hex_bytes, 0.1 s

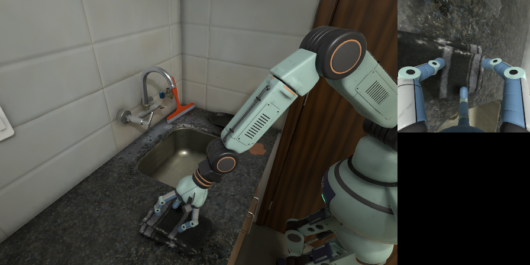R -67 587 407, -56 82 -16, -63 -29 72, 78, tips 0 -49 146, 40 23 146, -40 23 146. Camera 1480, 1 57 82, 100 -2 0

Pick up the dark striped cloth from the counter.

7F37E683380080080072380080D7F67EE7F680C8127F680C
